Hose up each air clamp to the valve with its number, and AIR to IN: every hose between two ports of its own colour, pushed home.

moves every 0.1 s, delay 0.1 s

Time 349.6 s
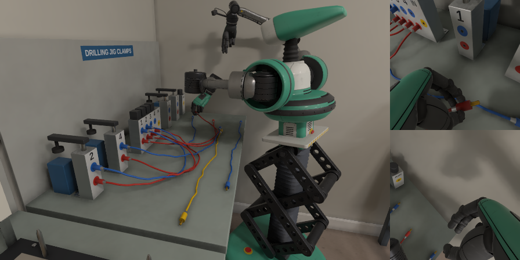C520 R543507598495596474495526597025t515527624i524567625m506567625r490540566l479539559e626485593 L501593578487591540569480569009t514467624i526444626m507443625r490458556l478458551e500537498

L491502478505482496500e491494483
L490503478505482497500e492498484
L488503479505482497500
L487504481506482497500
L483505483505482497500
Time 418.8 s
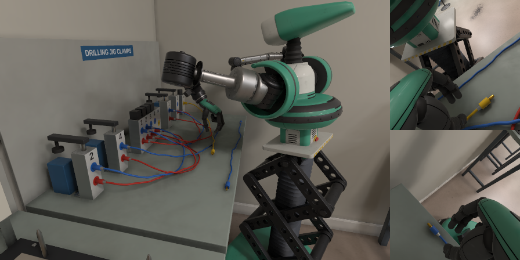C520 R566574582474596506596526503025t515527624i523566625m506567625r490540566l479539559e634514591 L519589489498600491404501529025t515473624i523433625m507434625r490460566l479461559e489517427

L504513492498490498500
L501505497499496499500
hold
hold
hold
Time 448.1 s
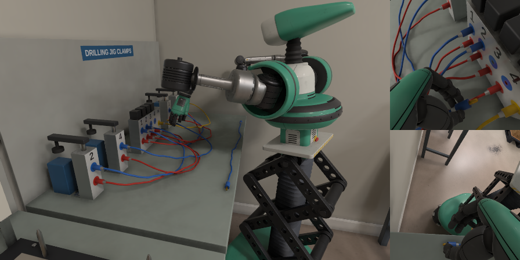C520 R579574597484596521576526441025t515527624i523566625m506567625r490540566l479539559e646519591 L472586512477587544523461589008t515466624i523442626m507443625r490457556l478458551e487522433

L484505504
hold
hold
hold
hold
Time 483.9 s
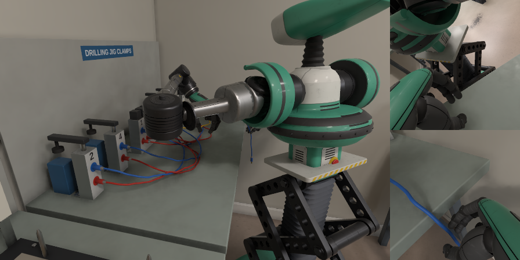C520 R584626583436572473477515596025t515526625i523567625m507567625r490540566l478539560e678542531 L510572448500599489404503528025t515473624i524433625m506433625r490460566l479461559e482540383

Rt500506500i500495500m500495500
R501499500t500506500i500495500m500495500
Rt500506500i500495500m500495500
Rt500506500i500495500m500495500
Rt500506500i500494500m500494500
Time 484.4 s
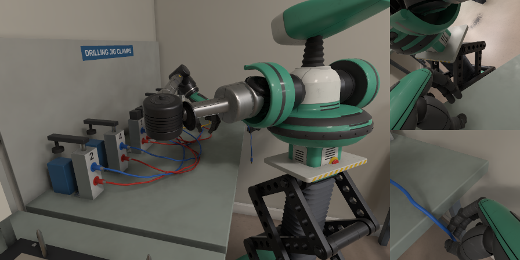C520 R585625583436572473477515596008t515535625i523559626m507559626r490540566l478539560e679542531 L510572448500599489404503528025t515473624i524433625m506433625r490460566l479461559e482540383

Rt500506500i500494500m500494500
Rt500508499i500494499m500494499
R500499499500500499500t500504499i500492499m499492499
R500493499498499496500m499491498e500494500
R500484498496499492500t500510497i498495498m499494497e504492498
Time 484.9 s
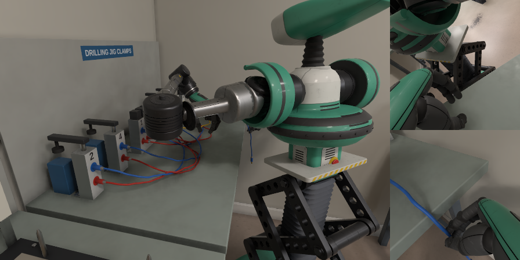C520 R585625583437572473477516596002t516537626i525554626m507555627r490540566l478539560e679542531 L510572448500599489404503528025t515473624i524433625m506433625r490460566l479461559e482540383

R501475498494499488500t501521494i497492497m499491495r500500498l501500498e503486499
R501469497493498485500t502529489i496489495m499488492r500500497e498481502
R501465497492497483500t502530489i497487495m498486492l501500497e493478504
R501465495491497483500r500500497e488478506
R500465495491497483500t502528489r500500497l501500497
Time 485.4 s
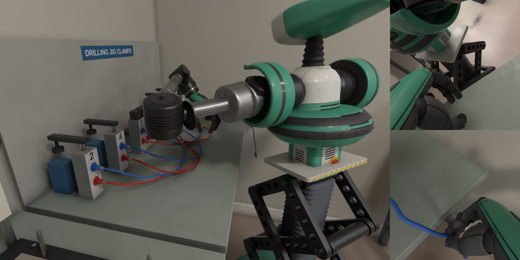C520 R586613582455582464479530593000t515538626i524552626m507555628r490540564l479539557e678534531 L510572448500599489404503528025t515473624i524433625m506433625r490460566l479461559e482540383

R499466494491497483500m502485492
R497466492491497482500r500500497l500501498
R494467491491499483500i496491496l500500498
R492471489493506487500i496491496r500501497l500500498
R491475488495513492500t502527489l500501498
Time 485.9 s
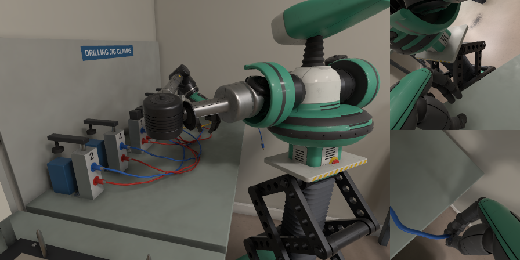C520 R587596578482585451489548587000t516540626i525549625m509556628r490540560l479540554e669524534 L510572448499599489404503528025t515473624i524433625m506433625r490460566l479461559e482540383

R490478486497517494500r500501498
R489479486497518494500r500501498l500501499
R487481485498518494500l500501499
R485482485498518494500r500501499e484483499
R485483484497518494500r499502499e483484499
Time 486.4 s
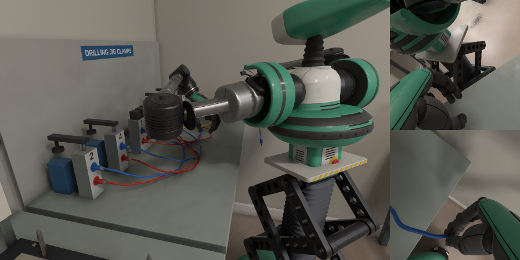C520 R582585571479585452520552583000t516540626i525550625m509556628r490541557l478541551e662516534 L510572448499599489404502528025t515473624i524433625m506433625r490460566l479461559e482540383

R486483484497518495500e482485499
R486482484498518495500
R486484484498518494500
R485482484497518494500
R486483484497518495500
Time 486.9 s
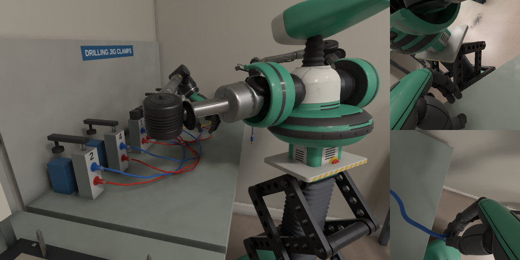C520 R574576563472586457551551569000t516540626i525550625m509556628r490543556l478541551e653508533 L510572448500599489404503528025t515473624i524433625m506433625r490460566l479461559e482540383

R486483484498518495500
R485484483498517494500
R484486483498517494500
R482488482497517494500
R477490478493516494500
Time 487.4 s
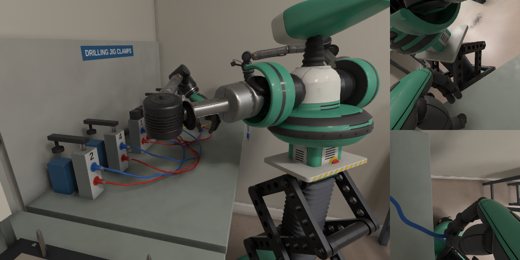C520 R567568554468588464575546547000t516540626i525550625m510556628r490543556l478541551e643503532 L510572448499599489404502528025t515473624i524433625m506433625r490460566l479461559e482540383

R472493473489513494500
R469498470486511494500e462507496
R468502469485511494500e462511495
R468504469485511494500e462516495
R468505469485510495500e463518494
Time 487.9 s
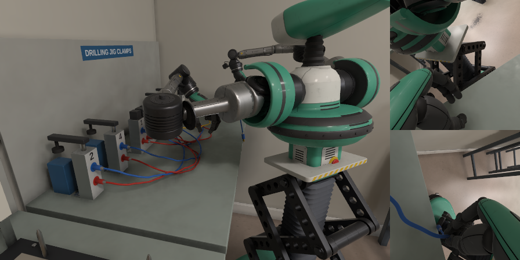C520 R553565539469584456589542518000t516540626i525550625m510556628r490543556l478541551e624505529 L510572448499599489404502528025t515473624i524433625m506433625r490460566l479461559e482540383

R468505470485510495500
R469505470486510494500
R473504473488509495500
R479503479490507497500e479521494
R489502489494504498500e490516497
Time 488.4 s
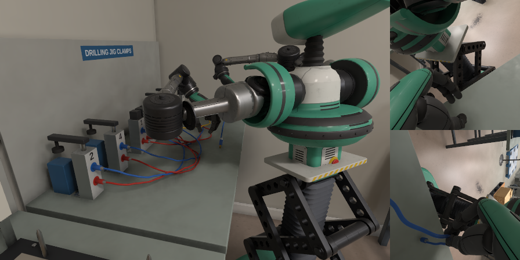C520 R537567523469575442594532492000t516540626i525550625m510556628r490543556l478541551e606515524 L510572448500599489404503528025t515473624i524433625m506433625r490460566l479461559e482540383

hold
hold
R501499500500500501500
hold
hold
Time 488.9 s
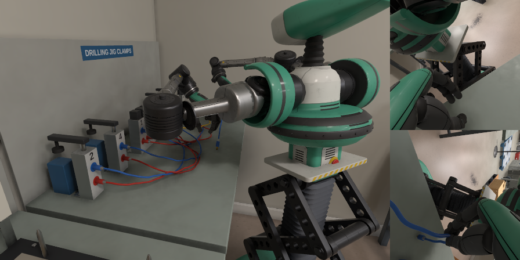C520 R534568520468573439594530487000t516540626i525550625m510556628r490543556l478541551e603520523 L510572448500599489404503528025t515473624i524433625m506433625r490460566l479461559e482540383

R500501501
R500507505500502500500
R501515510499504500500e501515504
R501522515498506500500e500526506
R501527518498507500500e499531505
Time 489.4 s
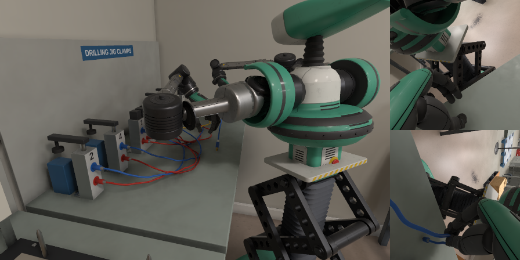C520 R534572522466572440594530483000t516540626i525550625m510556628r490543556l478541551e603522524 L510572448500599489404503528025t515473624i524433625m506433625r490460566l479461559e482540383

R501531518499507500500e498529503
R500532516499507500500e498523499
R500533513502506500500e496516498
R500533511505504499500e495513497
R499534508507502498500e495513496
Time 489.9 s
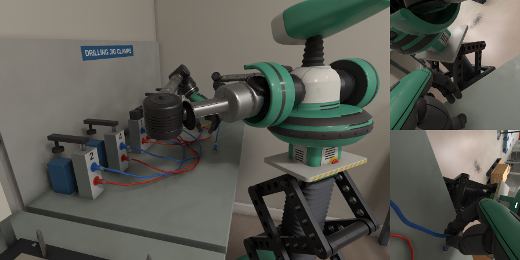C520 R533588531459572444591530472000t516540626i525550625m510556628r490543556l478541551e602535525 L510572448500599489404503528025t515473624i524433625m506433625r490460566l479461559e482540383

R497535503507502498500e496516497
R495532495508501498500e501513500
R494527487509501498500e504510502
R495521482508501497500e505509502
R495512483506500498500e504505501
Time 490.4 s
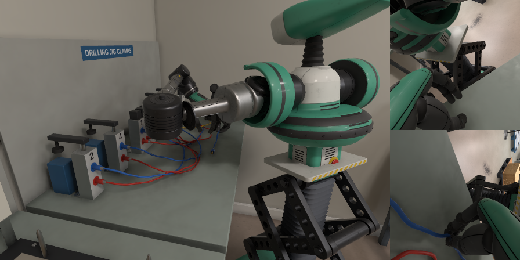C520 R531605529460580455592531474000t516540626i525550625m510556628r490543556l478541551e601542524 L510572448500599489404503528025t515473624i524433625m506433625r490460566l479461559e482540383

R497506489504500499500
hold
R500500500500500500500
hold
hold
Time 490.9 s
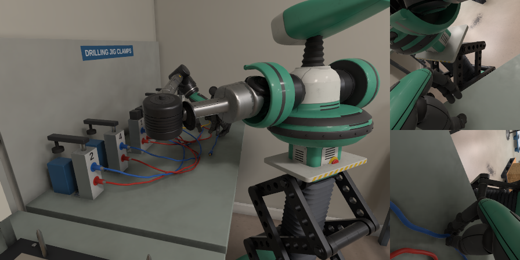C520 R531608526461583459592531475000t516540626i525550625m510556628r490543556l478541551e602544524 L510572448500599489404503528025t515473624i524433625m506433625r490460566l479461559e482540383

hold
Rt501517493i497496498m496490493r500499502l500500501
Rt500500498i500508500m497501496r500499504l501499503
Rt500488499i500516501m498509497r501497507l501498507
Rt501486499i500516500m499510498r500498508l500499504
Rt500486500i499511500m499509500r500499505
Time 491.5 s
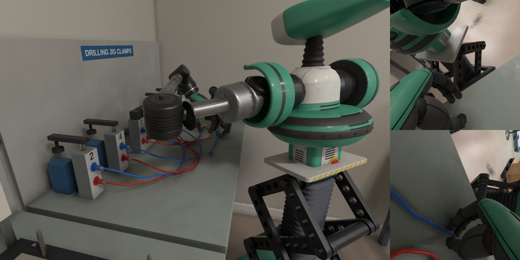C520 R531608526461583459592531475010t515535624i525560626m507561625r490541561l479540556e602544524 L510572448500599489404503528025t515473624i524433625m506433625r490460566l479461559e482540383

Rt500494500m500503500r500500502l500500502
Rt500499500i499504500r500500501
Rr500500501
Ri500503500l501500501
R501498500
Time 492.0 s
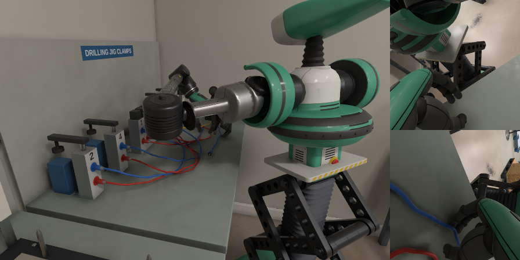C520 R531608526462583459592531475025t515527624i523567625m507567625r490540566l478540558e602544524 L510572448500599489404503528025t515473624i524433625m506433625r490460566l479461559e482540383

R501492502i501502501
R501483505i501500501l500499501 L501501502
R502472509i501498500 L504509515500498500500
R505464512i500497500 L508518530500497500500
R511462518503498499500 L510523538500496500500
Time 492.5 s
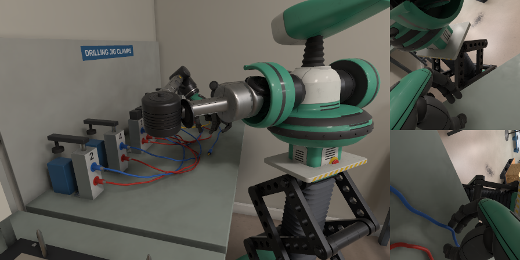C520 R531599528461583459592531475025t515527624i524568626m507567625r490540566l479539560e603541525 L511575452500599489404503526025t515473624i524433625m506433625r490460566l479461559e481539384

R518465523506496498500 L511524539500496500500
R525471526509494497500 L511524538500496500500
R529478528511493497500 L511524538501496500500e491485541
R531482529512493496500 L510523536501497500500
R532482530512493496500 L509521534501497500500
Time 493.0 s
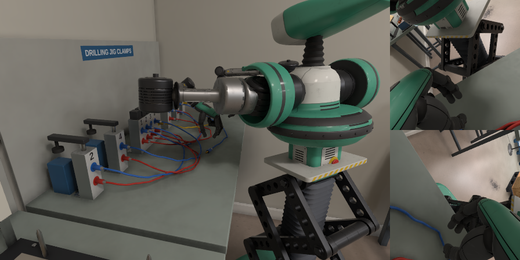C520 R542584542468589468595530488025t515527624i524566626m507567625r490540566l479539560e610530530 L516587472501599488402503520025t515473624i524433625m506433625r490460566l479461559e474531404

R532482530512492496500e522477506 L508518528501497500500
R530483528512493496500e520476504 L506513522
R519489517508496497500e512483501 L504507512501498500500
L502502503501499500500
L500500500
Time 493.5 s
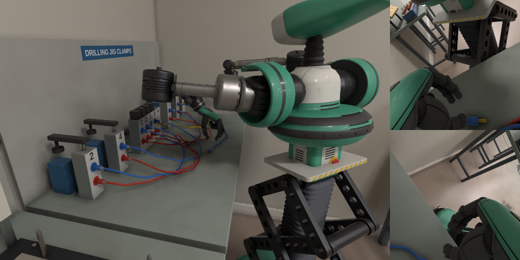C520 R556577556475595482597526503025t515527624i524566626m507567625r490540566l479539560e621519533 L519594483501599489401503516025t515473624i524433625m506433625r490460566l479461559e473528419

R499500499
L499501500500501500500
L499506501500508500500
L498511503501515500500
L498514505501519500500
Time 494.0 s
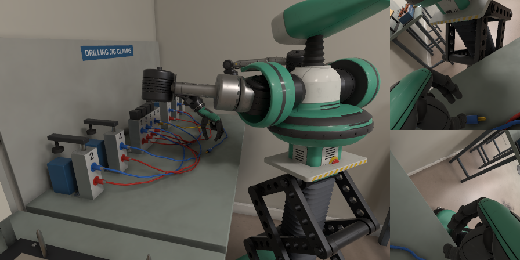C520 R556577555475595482597525503025t515527624i524566626m507567625r490540566l479539560e621519533 L518596484500599489403503523025t515473624i524433625m506433625r490460566l479461559e473528420

L497515504500520500500
L497517504500519500500
L498519503501516500500
L499519502501509500500
L499517501500503500500
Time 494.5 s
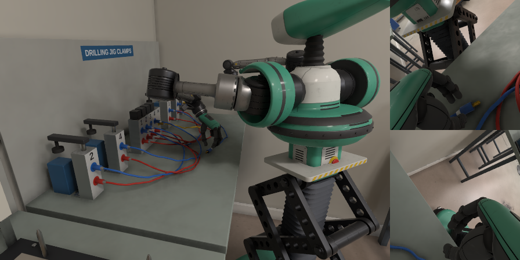C520 R556577555475595482597525503025t515527624i524566626m507567625r490540566l479539560e621519533 L517605486497600491415503553025t515473624i524433625m506433625r490460566l479461559e475529432

L500513500
L500510500
L500505500
hold
hold
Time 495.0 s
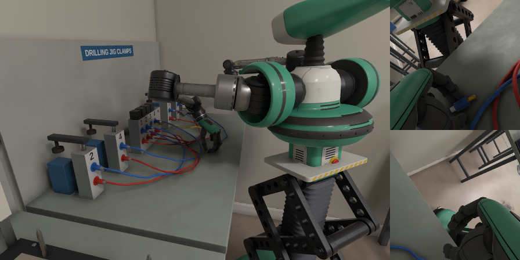C520 R556577555475595482597526503025t515527624i524566626m507567625r490540566l479539560e620519533 L517610486497600491416502554024t516472624i524433625m506433625r490460566l479461559e475531435

L500502499500500500500
Lt499501501
Lt499499501i500503500m500502501
L500503501t499496500i500505500m500504500
Lt500495500i500505500m500505500
Lt499495500i500505500m500505500
L501503500t499495500i500505500m500504500
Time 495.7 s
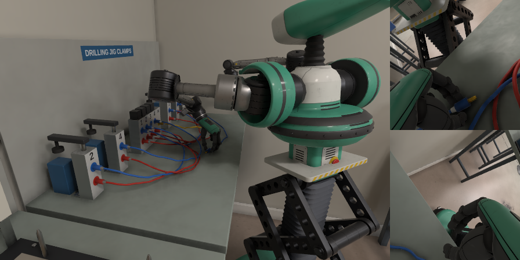C520 R556577555475595482597526503025t515527624i524566626m507567625r490540566l479539560e620519533 L517610486497600491416502554018t516471625i524438626m506438625r490460566l479461559e475531435

Lt499494500i500506500m500505500
Lt499493499i500506500m500505500
Lt498498499i500501499m500505500
Lt499496499i500502499m501500500
L501500499t500485496i498508497m500504498r500500499l500500499
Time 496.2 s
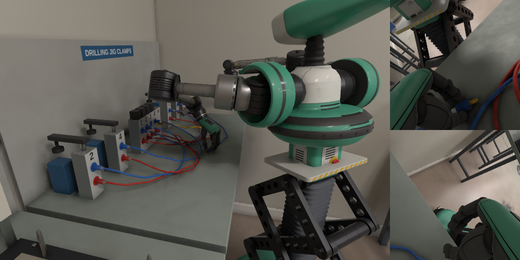C520 R556577555475595482597526503025t515527624i524566626m507567625r490540566l479539560e620519533 L517609487497600491416502554012t516470625i524442626m506444625r490460566l479461559e475531435

L500496500t501474491i497513496m499508496r500500497l500500497
L500488500t503468487i497516494m499513493l501500497
L499479500i497517493r500500497
L496468501t503470487r500500497l501499498e500486495
L491461503500501500500l501500498
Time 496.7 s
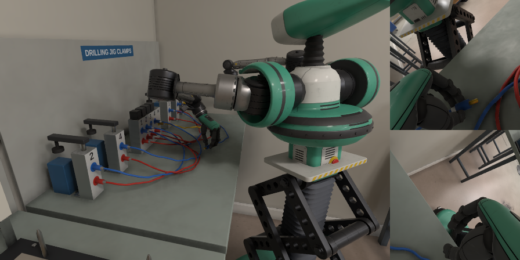C520 R556577555475595482597525503025t515527624i524566626m507567625r490540566l479539560e621519533 L516604486497600491416502554009t515466625i525443626m507443625r490460562l479461556e475530434

L487468505500507502500r500500497l500500498
L484481506501513504500r500500497l500500498
L483489507502517505500
L483492506502518505500r499499498l500499498
L482493506502518505500
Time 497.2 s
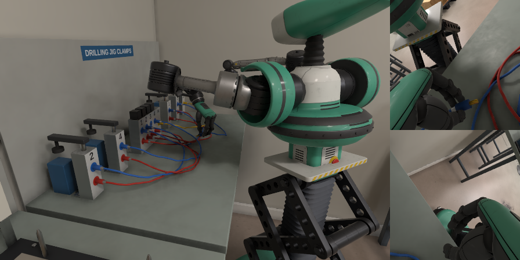C520 R556577555475595482597525503025t515527624i524566626m507567625r490540566l479539560e620519533 L509591489490599494428497569009t515466625i525443626m507443625r491460558l479460553e476524434

L481494506502518505500
L482495506502517505500t503469487r500499499l500499499
L482496506502517505500
L481496506502518506500
L481495506502518506500m498514493r500499499
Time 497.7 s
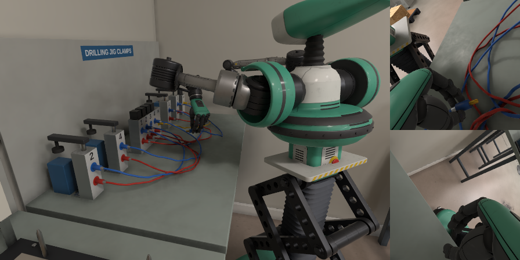C520 R556577555475595482597525503025t515527624i524566626m507567625r490540566l479539560e620519533 L498589492481598502454489588009t515466625i525443626m507443625r490459557l478459552e477522438

L481495506502518505500
L481495505502518505500e501494498
L481496505503517505500e501493498
L481496506503517505500
L481495506502518505500
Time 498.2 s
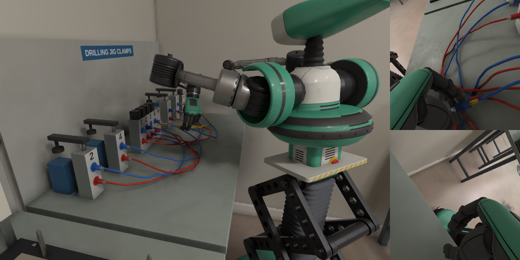C520 R556577555475595482597525503025t515527624i524566626m507567625r490540566l479539560e621519533 L488586496474596514485482597009t515466625i525443626m506443625r490458556l478459551e478519438

L481496505502518506500
L481497505502517506500
L479499506502516505500
L470502509502511503500
L461505511501505502500
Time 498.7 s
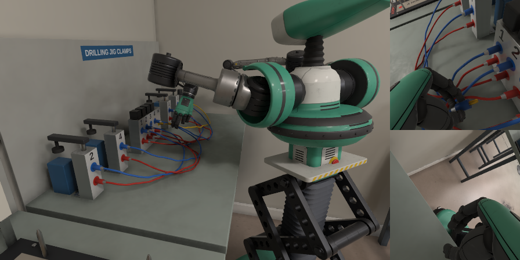C520 R556577555475595482597526503025t515527624i524566626m507567625r490540566l479539560e621519533 L476585499472593525517479596009t515466625i525443626m506443625r490458556l478459551e477518434

L463507510
L472508508
L485505504
hold
hold
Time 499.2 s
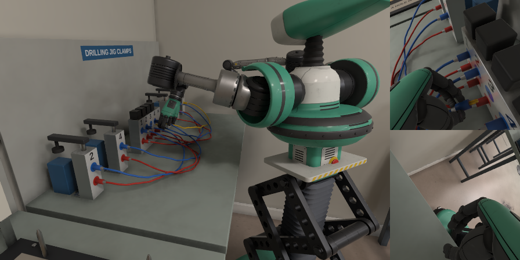C520 R556577555475595482597525503025t515527624i524566626m507567625r490540566l479539560e621519533 L462588503471592526519479596009t515466625i525443626m506443625r490458556l478459551e476520435

hold
hold
L496499500
L491499500
L489499501
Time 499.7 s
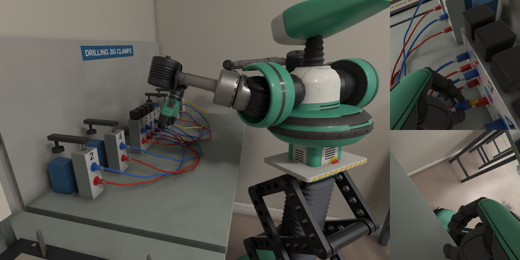C520 R556577555475595482597525503025t515527624i524566626m507567625r490540566l479539560e621519533 L461588503471592526519479596009t515466625i525443626m506443625r490458556l478459551e476520435

L489499502
L491499502
L493500501
L496500501
L497500501
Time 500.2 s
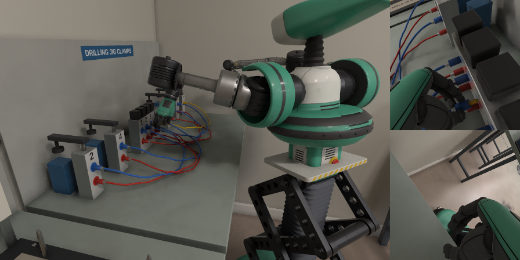C520 R556577555475595482597526503025t515527624i524566626m507567625r490540566l479539560e621519533 L456588504471592526519479596009t515466625i525443626m506443625r490458556l478459551e476521435

L498500500
hold
hold
L497497501499499494500
L495495502498498488500
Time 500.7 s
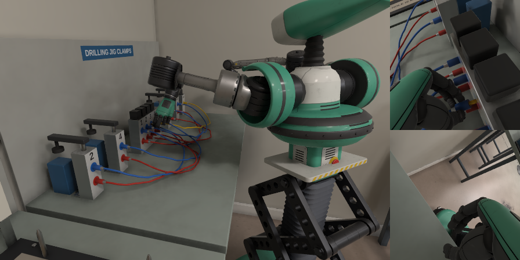C520 R556577555475595482597526503025t515527624i524566626m507567625r490540566l479539560e621519533 L456588504471592526519479596008t515466625i525443626m506443625r490458556l478459551e476521435

L493494503497498486500
L492494504497497487500
L493496504498498492500
hold
hold
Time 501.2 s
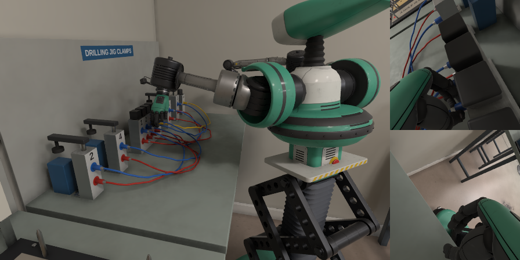C520 R556577555475595482597526503025t515527624i524566626m507567625r490540566l479539560e621519533 L454586505490597521511480597008t514466625i525443626m506443625r490458556l478459551e477521439

hold
L496499503500496499500t505465484i495519492m499516492r500499500
L493499506500491499500t505461480i494521490m499518490
L490499509501488499500t506460480
L487499510501487500500m499519490
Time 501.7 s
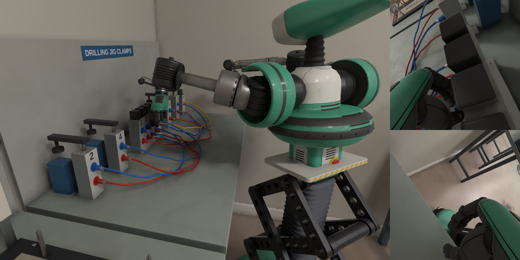C520 R556577555475595482597526503025t515527624i524566626m507567625r490540566l479539560e621519533 L454585505490598519502481598008t513465624i528443626m505442625r490457556l478459551e478522441

L486499510502492501500i491520491m501520489e505499514
L486500509502499502500
L488501506502507503500
L489502503502513504500t510465481i495526489m500525488
L489502501503515504500
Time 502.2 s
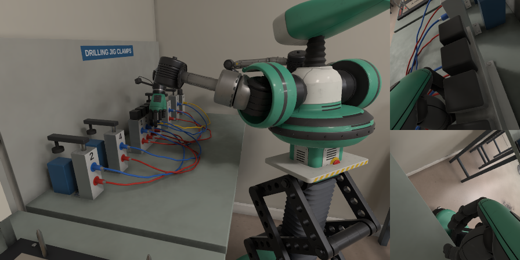C520 R557577555475595482597526503025t515527624i524566626m507567625r490540566l479539560e621519533 L451585507489597520499480598007t509460623i523439627m504437627r490457556l478459551e479522444

L489501501502514504500
L489501502502507503500
L493500503501499501500
L498500501500497500500
L503501499499499499500
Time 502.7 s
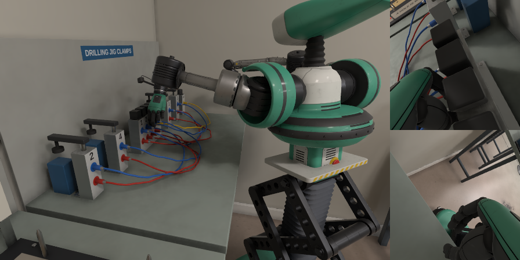C520 R556577555475595482597526503025t515527624i524566626m507567625r490540566l479539560e621519533 L451585506488597522511479597009t507462623i521440627m506438627r490457556l478459551e478521441

L506502497
L507502497
L507501498
hold
Lt509461480i497523490m498522488
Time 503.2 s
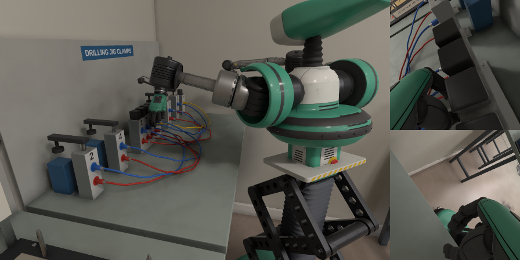C520 R555577555476595482597525503025t515527624i524566626m507567625r490540566l479539560e620519533 L451585506488597522510479597009t510464624i522442627m507440627r490457556l478459551e477521439

hold
L505501498499500498500t507468485i496519492m498518491
Lt500487496i493507498m500506498
Lt497500500i495499500m501498501
Lt497501500i497499500m501497501
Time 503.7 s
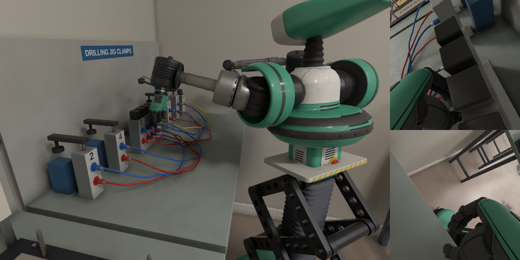C520 R556577555475595482597525503025t515527624i524566626m507567625r490540566l479539560e621519533 L452585505490597521510480597009t513465625i524441627m506441627r490457556l478459551e478521440

Lt497501499i498498499m501497500
Lt498501499i499498500m501496500
Lt500504499i499494499m501495499r500500501l500500501
Lt502508500i500492499m500493499r500501502
Lt504506500i501495499m499496499r500502506l501502505
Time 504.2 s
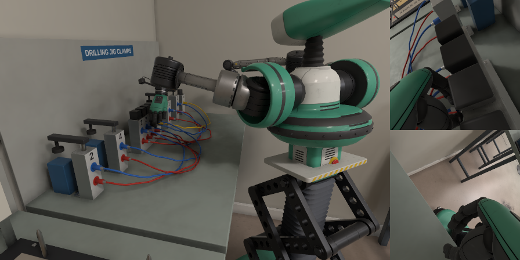C520 R556577555475595482597525503025t515527624i524566626m507567625r490540566l479539560e621519533 L453586505490597521510480597019t510469624i522437626m507435626r490457557l478459552e478521440

Lt504503500m499498499r500501504l500501503
Ll501503504
Lt501499500r500500502l501502503
L501499500i500501500l501501503
L502493499r500500502
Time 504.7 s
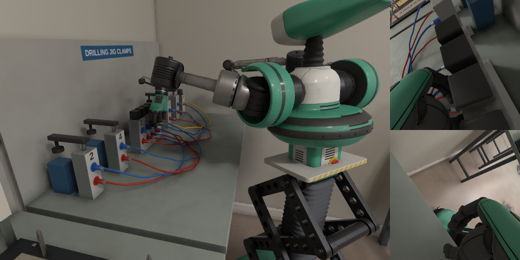C520 R556577555475595482597525503025t515527624i524566626m507567625r490540566l479539560e621519533 L453585505490597521510480597025t514473624i523433626m506434625r490459562l479462557e478521440

L505486499r500500502
L513480496l500499501
L522478494r500500502
L532483491r500501501
L539489489r500501501e499491488
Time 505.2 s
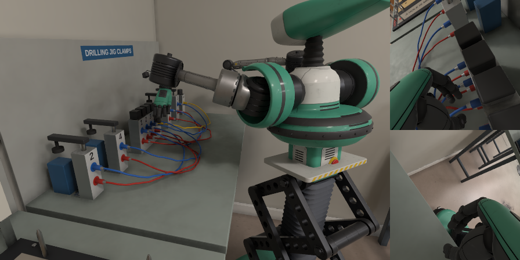C520 R556577555475595482597525503025t515527624i524566626m507567625r490540566l479539560e621519533 L460577504490597521510480597025t514473624i523434626m506433625r490459565l479461559e477518437

L542492489e499493489
L541493489e499496492
L527496492e500497497
L511499497e500499499
hold
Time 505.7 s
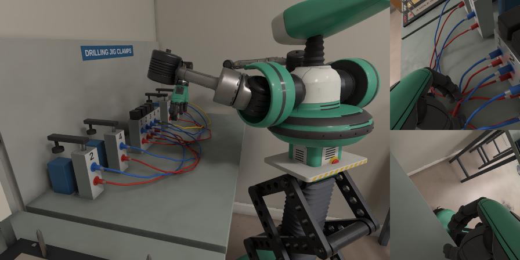C520 R556577555475595482597526503025t515527624i524566626m507567625r490540566l479539560e621519533 L478574499489597521510480597025t514473624i523434626m506433625r490460566l479461559e477516432

hold
hold
hold
L511485497t501506500i500494499m500495500
L522470494t501511500i500489499m500489500e505482497
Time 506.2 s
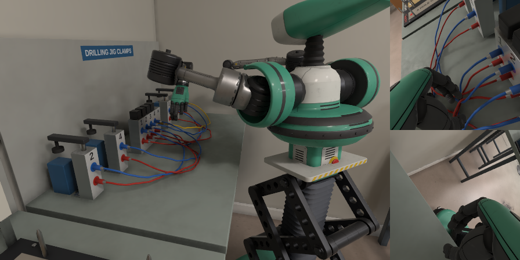C520 R556577555475595482597525503025t515527624i524566626m507567625r490540566l479539560e620519533 L478574499490597521510480597025t514473624i523434626m506433625r490460566l479461559e477516432

L527463493t500514500i500486500m500486500e507477496
L528463493e508477497
L527464493e509477498
L524466493e509478497
L516479495e506487499
